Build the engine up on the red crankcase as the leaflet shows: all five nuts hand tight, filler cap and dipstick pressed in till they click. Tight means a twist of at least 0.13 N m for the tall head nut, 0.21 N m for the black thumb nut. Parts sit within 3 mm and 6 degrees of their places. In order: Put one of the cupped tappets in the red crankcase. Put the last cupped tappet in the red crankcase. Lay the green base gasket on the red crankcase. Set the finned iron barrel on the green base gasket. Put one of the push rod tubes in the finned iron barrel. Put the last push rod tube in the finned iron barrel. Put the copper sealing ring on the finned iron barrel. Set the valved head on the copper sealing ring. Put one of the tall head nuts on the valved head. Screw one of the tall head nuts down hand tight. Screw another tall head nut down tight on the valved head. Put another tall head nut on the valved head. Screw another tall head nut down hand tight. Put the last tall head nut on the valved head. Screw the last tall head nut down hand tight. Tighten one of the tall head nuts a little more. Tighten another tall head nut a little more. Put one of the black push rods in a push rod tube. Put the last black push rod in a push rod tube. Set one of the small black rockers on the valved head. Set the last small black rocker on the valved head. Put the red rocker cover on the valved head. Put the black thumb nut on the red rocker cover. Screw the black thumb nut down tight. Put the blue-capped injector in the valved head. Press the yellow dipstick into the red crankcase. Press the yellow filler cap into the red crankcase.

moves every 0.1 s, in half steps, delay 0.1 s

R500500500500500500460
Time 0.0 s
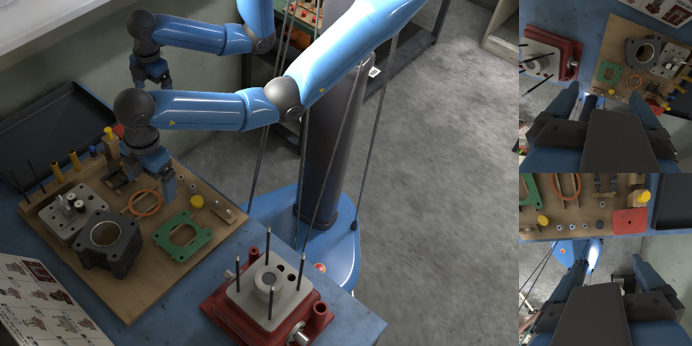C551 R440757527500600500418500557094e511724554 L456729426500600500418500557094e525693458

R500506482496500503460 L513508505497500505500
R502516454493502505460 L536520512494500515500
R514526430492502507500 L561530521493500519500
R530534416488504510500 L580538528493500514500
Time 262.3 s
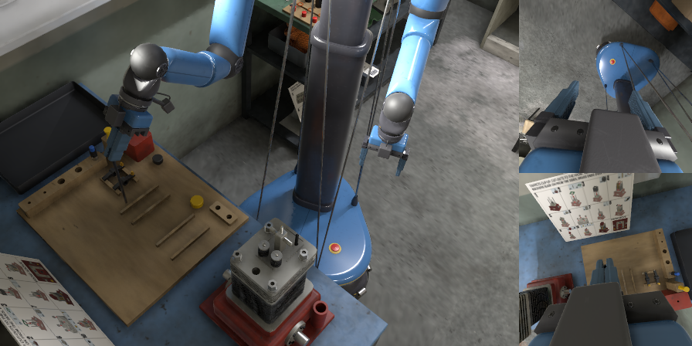C551 R437723442460582459427498568005e490721523 L599791495500600500406500535094e624708567

R600458464498488499500
R599458466501486498500
R597458465501486498500
R598460463500486500500
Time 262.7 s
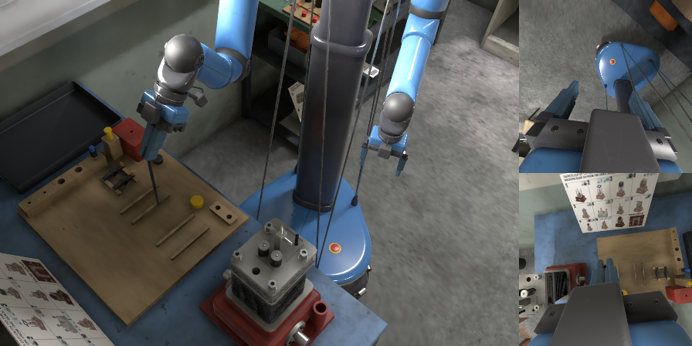C551 R458714435464582455420499561005e495720517 L599791495500600500406500535094e624708567

R600462464500484500500
R602462465499482497500
R600462464498484499500
R600462464497484501500
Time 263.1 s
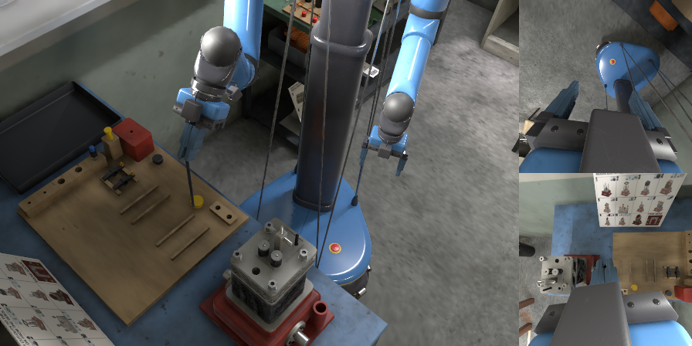C551 R481705427470582451414499551005e502717510 L599791495500600500406500535094e624708567

R600464464496488500500
R600468464494492499500
R602474465496494500500
R603480466498494499500
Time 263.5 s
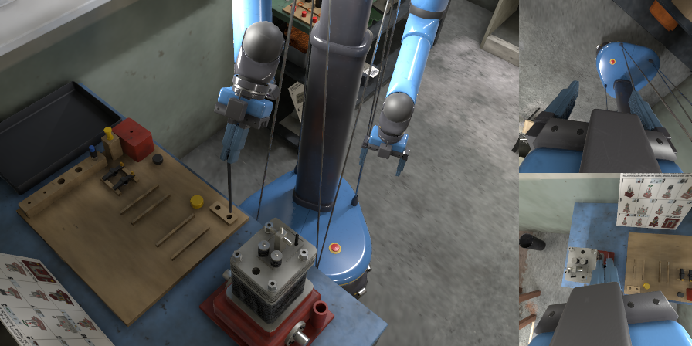C551 R500699421473580446411500545005e509714504 L599791495500600500406500535094e624708567

R602496468503492499500
R597512469507492499500
R576522472505492498500
R549524476
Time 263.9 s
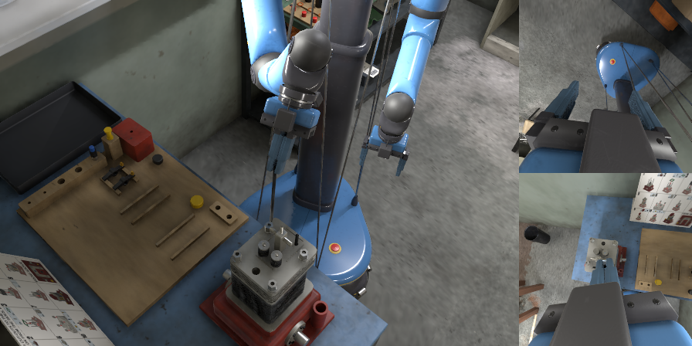C551 R522699414476582448409499540005e519709499 L599791495500600500406500535094e624708567

R520520483499496497500
R502514492
R496508495
R496504498
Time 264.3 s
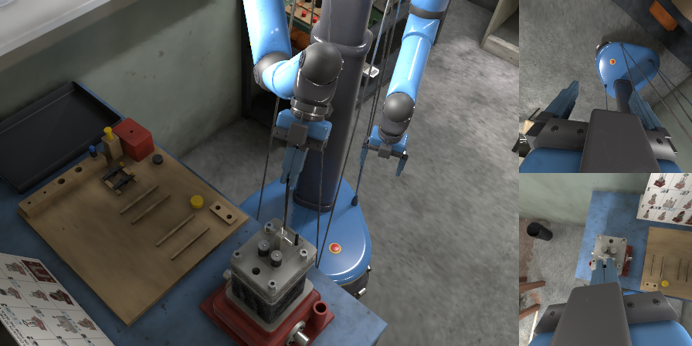C551 R526704411478582447408500538005e521709499 L599791495500600500406500535094e624708567

R498502499
hold
hold
hold
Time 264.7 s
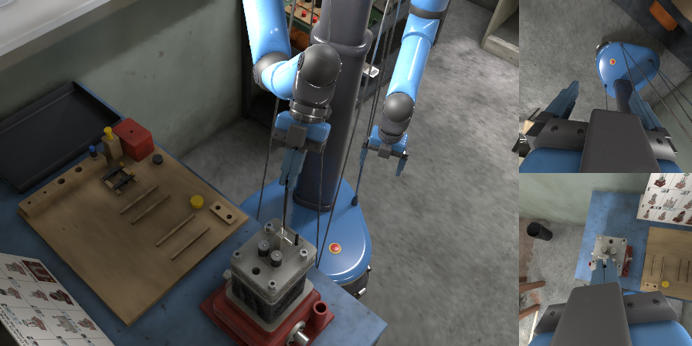C551 R526704411478582447408500538005e521709499 L599791495500600500406500535094e624708567

hold
R501504503
R503508506502500501500
R503510506
R501510503
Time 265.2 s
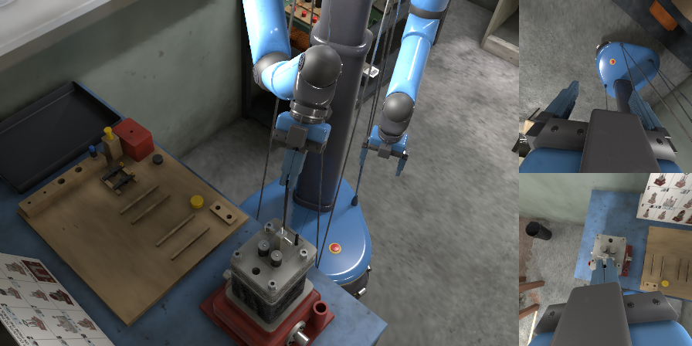C551 R526705411478582448408500538005e521709500 L599791495500600500406500535094e624708567

R500512500
R500516500
R500534500
R500554500
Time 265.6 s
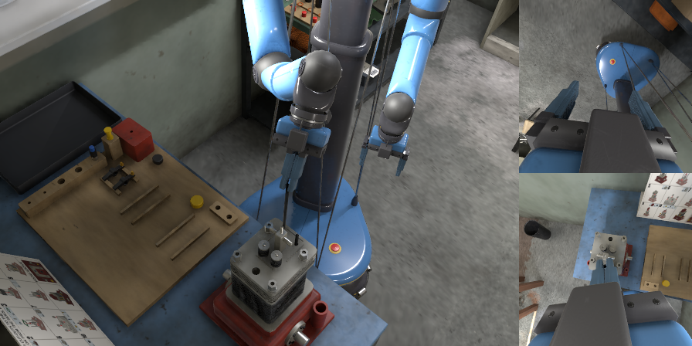C551 R526709411478582448408500538005e521710501 L599791495500600500406500535094e624708567

R500572500
R499584502
R501590503
R500588500
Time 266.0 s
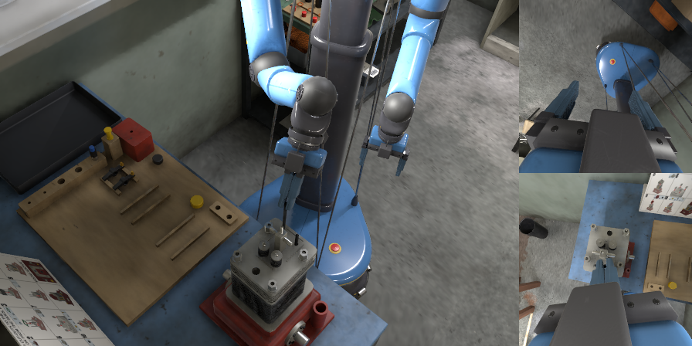C551 R526728411478582448408500538005e518716510 L599791495500600500406500535094e624708567

R500578500
R499566502
R500548500
R500530500
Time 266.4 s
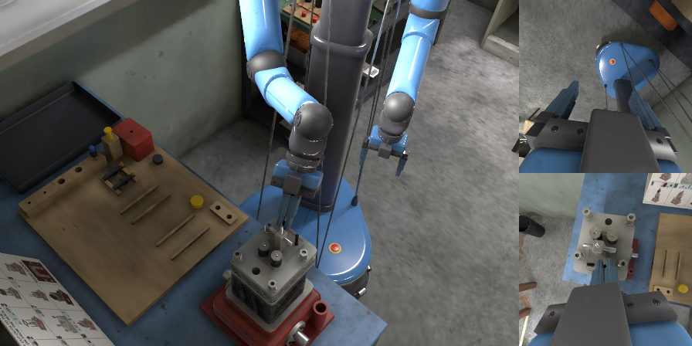C551 R526743412478582448408500538005e516719515 L599791495500600500406500535094e624708567

R498512499
hold
hold
R498488499
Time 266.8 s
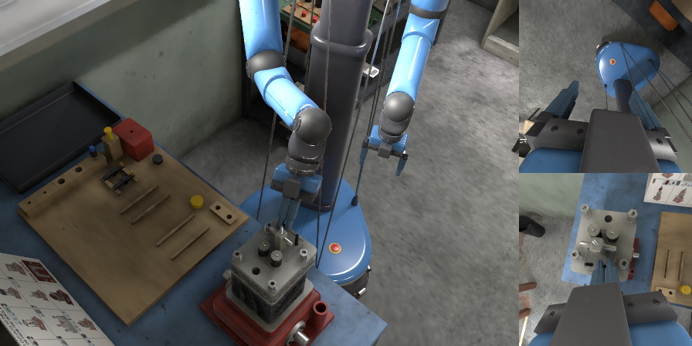C551 R526744411478582447408500538005e516719515 L599791495500600500406500535094e624708567

R498470499
R500456500
R500452500
R500452500
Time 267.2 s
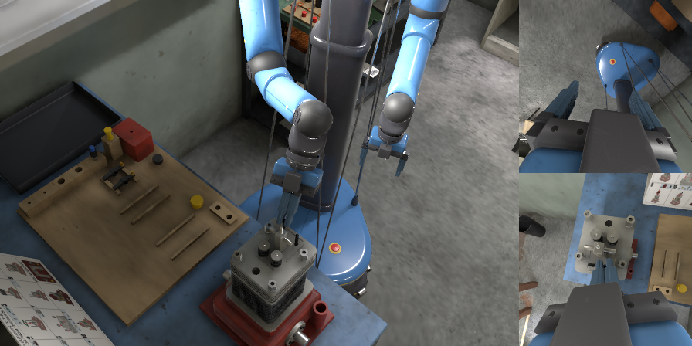C551 R526736411478582448408500538005e517718513 L599791495500600500406500535094e624708567

R500454500
R500454500
R500456500
R500456500
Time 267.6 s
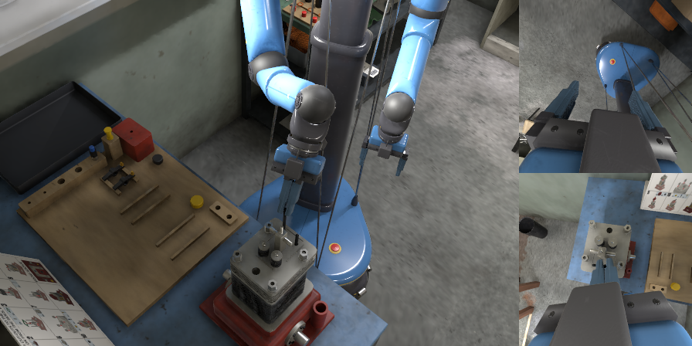C551 R526727411478582448408500538005e518716510 L599791495500600500406500535094e624708567

R500454500
R500454500
R500454500
R499456502
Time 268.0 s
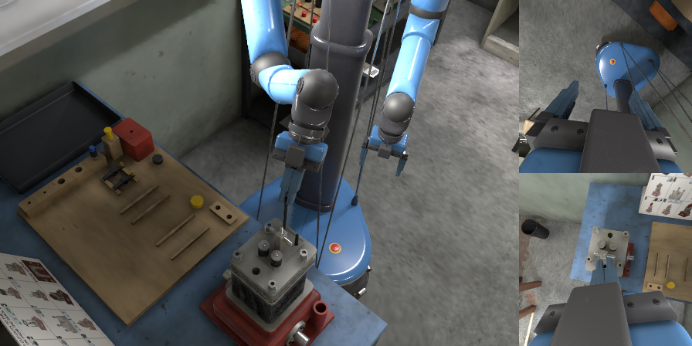C551 R526716411478582448408500538005e519713505 L599791495500600500406500535094e624708567

R499456502
R500458500
R500460500
R502470501
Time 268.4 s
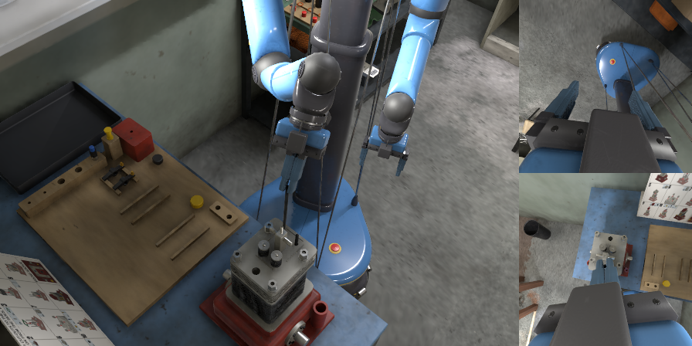C551 R526707411478582448408500538005e521710501 L599791495500600500406500535094e624708567

R500480500
R500488500
R500492500
hold
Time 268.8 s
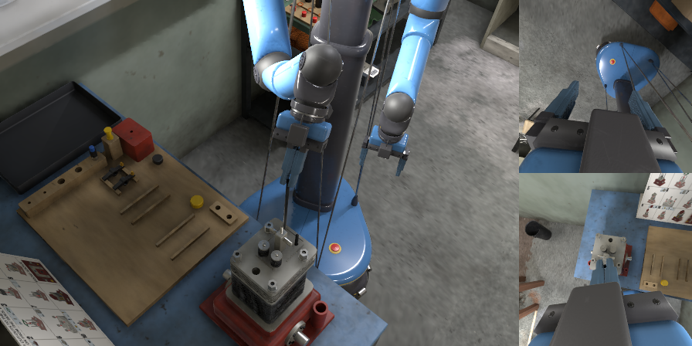C551 R526704411478582448408500538005e521709499 L599791495500600500406500535094e624708567

hold
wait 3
R500502500505500496500
R500506500510500494500
R498506499512500495500
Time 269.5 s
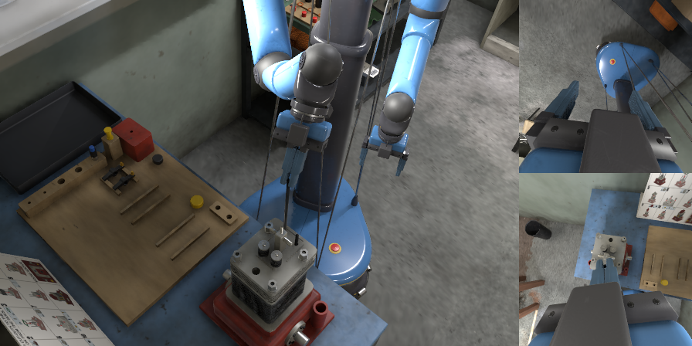C551 R526704411479583449408500538005e521708499 L599791495500600500406500535094e624708567

R498508499509500496500
R500510500506500497500
R500510500
R499510502
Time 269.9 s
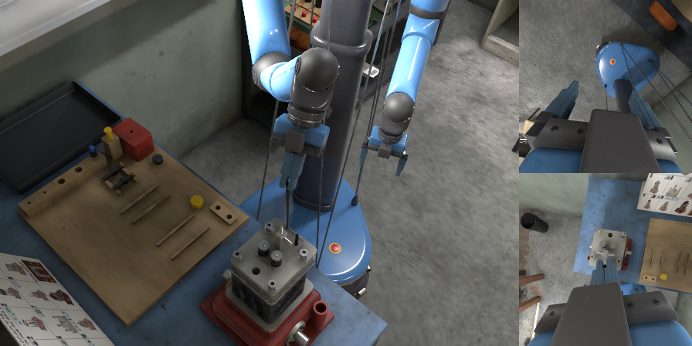C551 R526707411482588455408501538005e520707496 L599791495500600500406500535094e624708567

R499520502
R500542500
R500572500
R499604502
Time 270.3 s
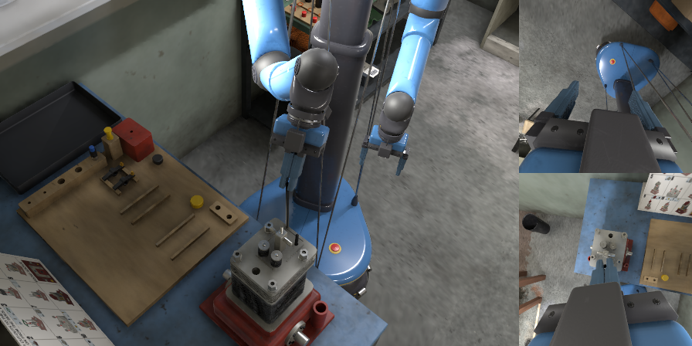C551 R526710412482587453408501538006e519710500 L599791495500600500406500535094e624708567

R498596495
R499590497
R499588502
R497578501
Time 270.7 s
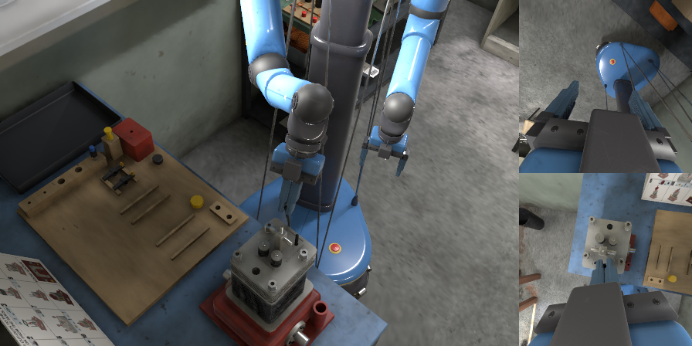C551 R527731411483588456408501538006e517715507 L599791495500600500406500535094e624708567

R496568500
R495550497
R496534495
R495520493
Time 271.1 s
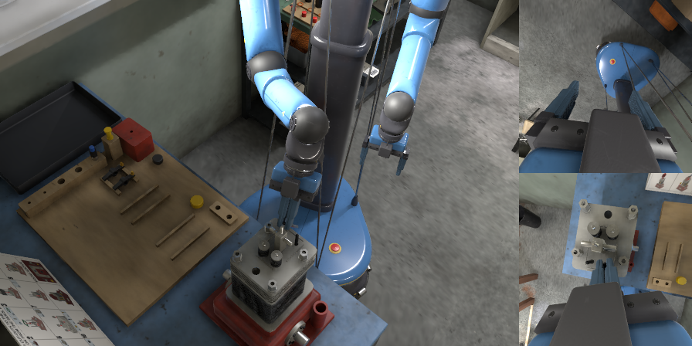C551 R527743412483588456408501538006e516717511 L599791495500600500406500535094e624708567

hold
hold
hold
R493488496
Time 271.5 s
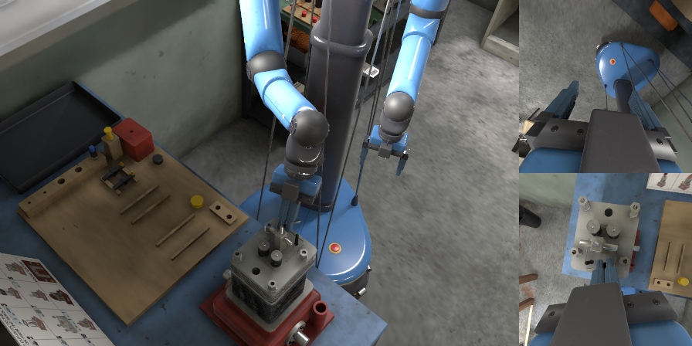C551 R527745412483588456408501538005e516717511 L599791495500600500406500535094e624708567

R493470496
R497458496
R500452500
R502452501
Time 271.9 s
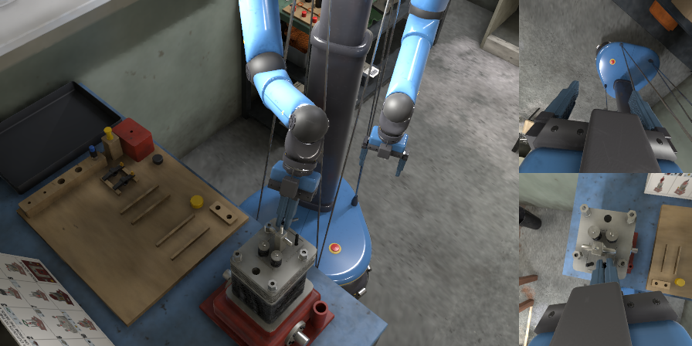C551 R526740411482588455408501538005e516716510 L599791495500600500406500535094e624708567

R502452501
R502454501
R500454500
R498458499
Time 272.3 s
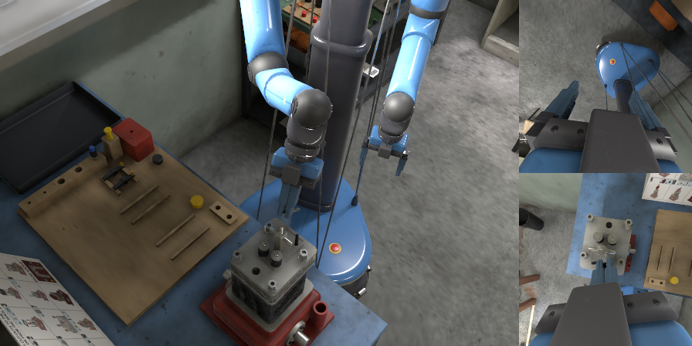C551 R526728411482587455408501538005e518714505 L599791495500600500406500535094e624708567

R498456499
R500454500
R502456501
R502456501
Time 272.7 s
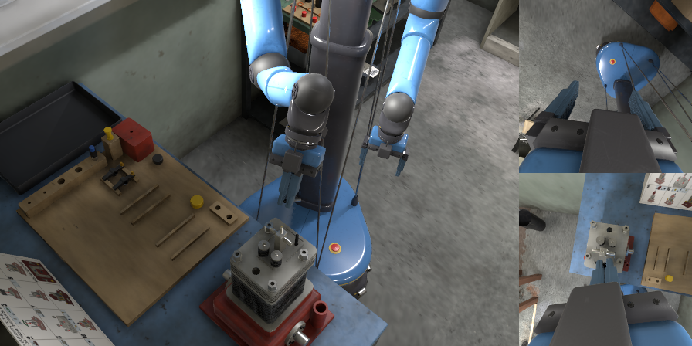C551 R526720411482588455408501538005e519712502 L599791495500600500406500535094e624708567

R500456500
R500456500
R500460500
R500470500
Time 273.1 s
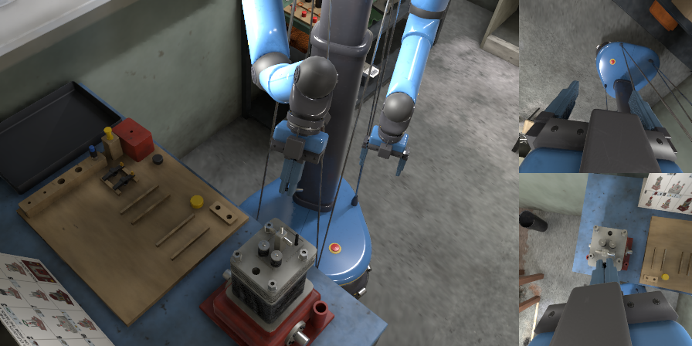C551 R526709411482587455408501538005e520707497 L599791495500600500406500535094e624708567

R500480500
R500488500
R500492500
hold
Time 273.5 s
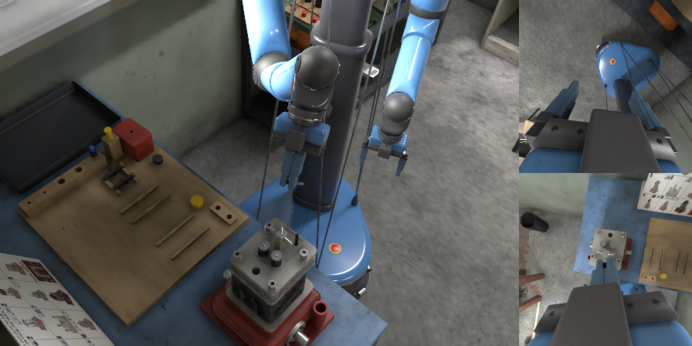C551 R526705411482588455408501538005e521706495 L599791495500600500406500535094e624708567

hold
hold
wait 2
R490490497496510503500
R480478490493520505500
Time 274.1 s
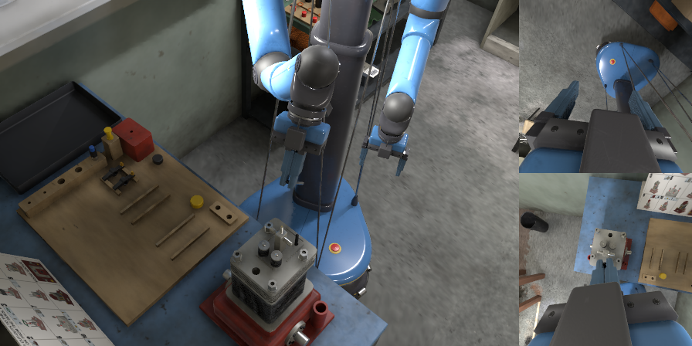C551 R526705411481587455408500539005e521706495 L599791495500600500406500535094e624708567

R474472484490526506500
R470468484489528508500
R467468481488530510500
R463474476489530508500
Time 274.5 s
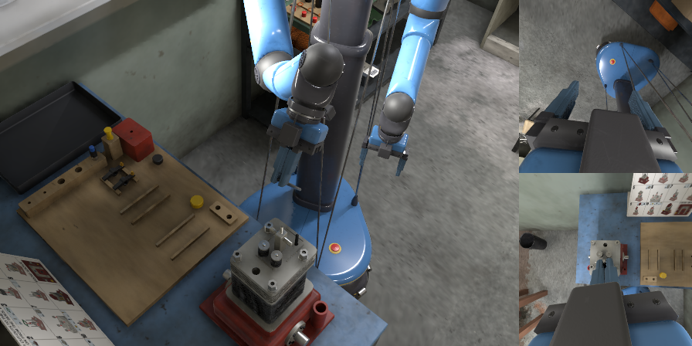C551 R520698408468582453418500557005e522703492 L599791495500600500406500535094e624708567

R450478458493522505500
R435484439496510503500
R427490428
R425496423
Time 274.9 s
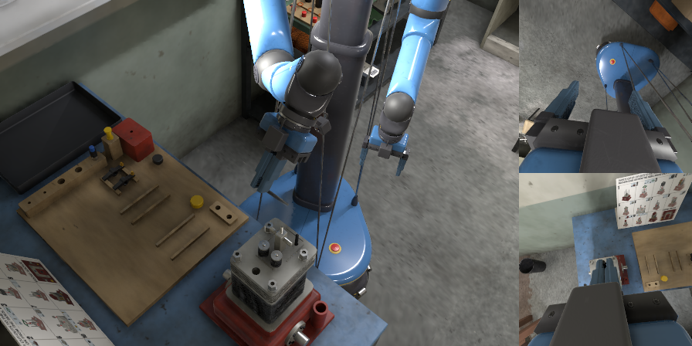C551 R508694397459579455426500567005e518696484 L599791495500600500406500535094e624708567

R425498423
R427500424
R430506426
R433516429
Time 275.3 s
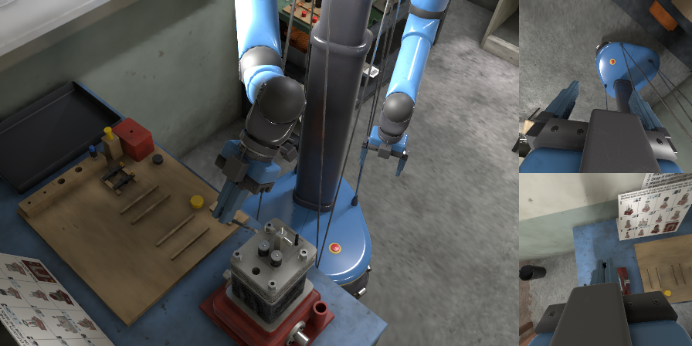C551 R494694381459579455426500568005e512688477 L599791495500600500406500535094e624708567

R445534440
R458552456
R477568475
R493576492
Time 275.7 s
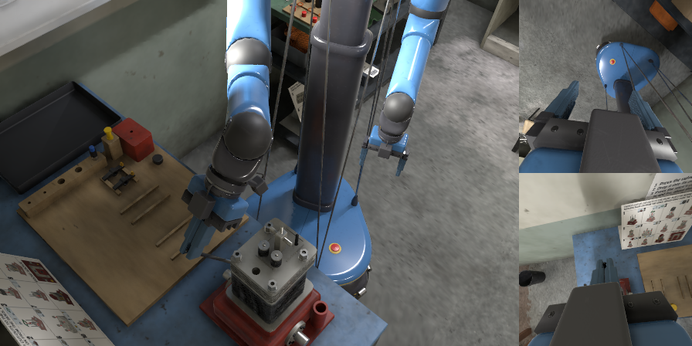C551 R481703367459579455426500567005e505679471 L599791495500600500406500535094e624708567

R504580502
R509574509
R512556511
R513536514
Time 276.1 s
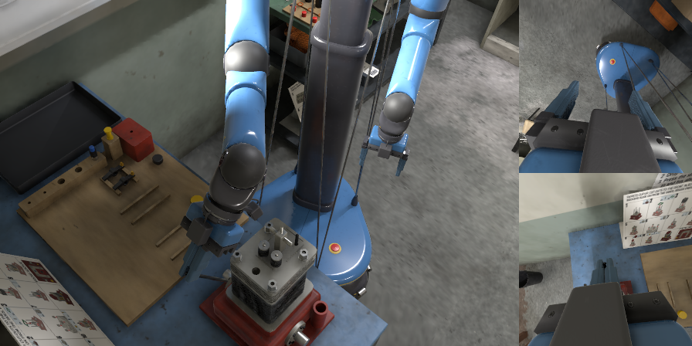C551 R482720368459579455426500567005e506684474 L599791495500600500406500535094e624708567

R516510517501500498500
R518490521502500496500
R522480523
R524480524503500499500
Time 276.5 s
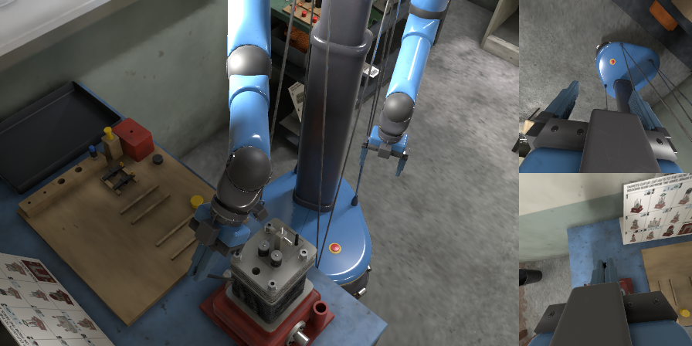C551 R485721372460580455426501567005e507689477 L599791495500600500406500535094e624708567

R523482525503500499500
R523486525504500497500
R525488526507500495500
R526488527
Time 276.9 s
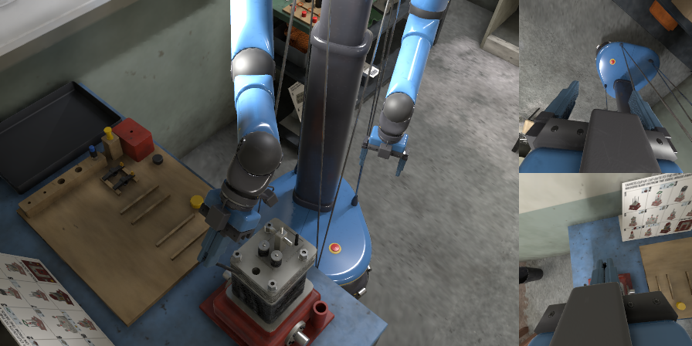C551 R490717377460580455426500567006e509693480 L599791495500600500406500535094e624708567

R526486527505500496500
R526490527505502496500
R526492527505502496500
R526492527505500496500
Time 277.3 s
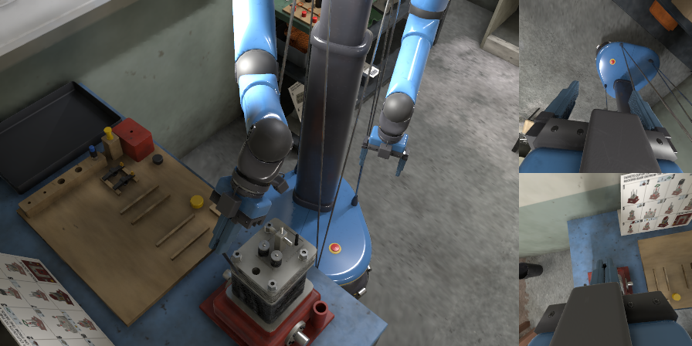C551 R495715382461582457426500567006e511695482 L599791495500600500406500535094e624708567

R525494526
R521496524505500496500
R518498518
R513498514
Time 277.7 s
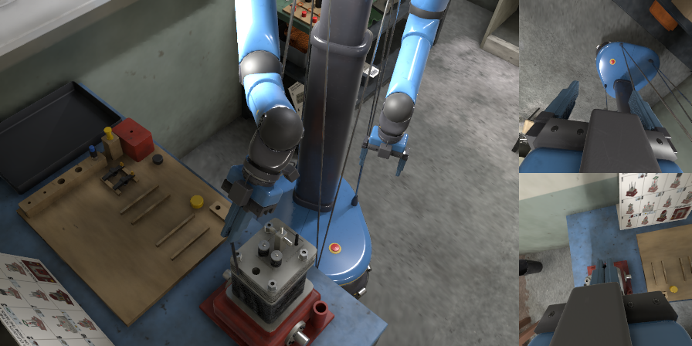C551 R499714387463583458426500567006e513697484 L599791495500600500406500535094e624708567

R509498509
R504500505
R503500504
hold
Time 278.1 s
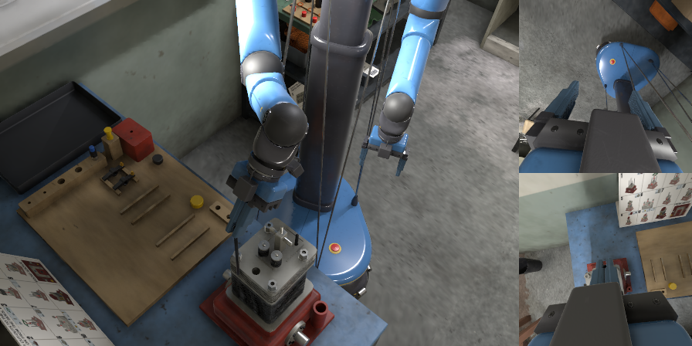C551 R501714389463583459426500567005e514698485 L599791495500600500406500535094e624708567

hold
hold
hold
R496478495
R491454491
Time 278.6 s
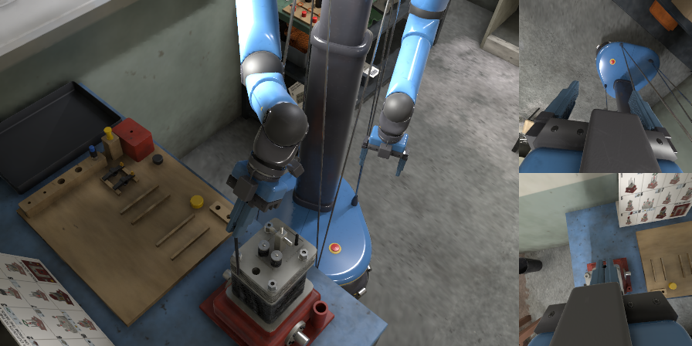C551 R501712389463583459426500567005e513698485 L599791495500600500406500535094e624708567

R491434491500498500500
R497424496499494502500
R512418508496492503500
R526422523496488503500
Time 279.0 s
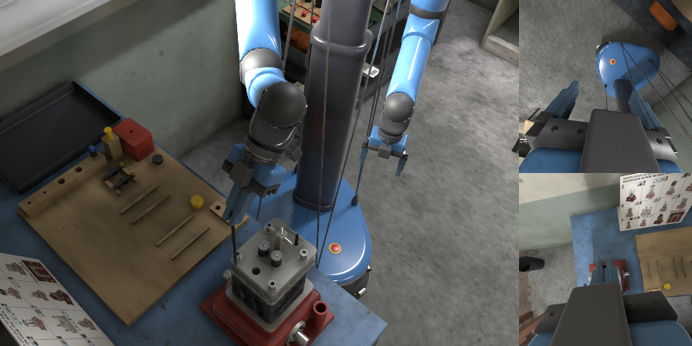C551 R501697388464583457423500564005e514692480 L599791495500600500406500535094e624708567

R544444541496482503500
R560468554497478501500
R571486564496476503500
R571498566495474502500
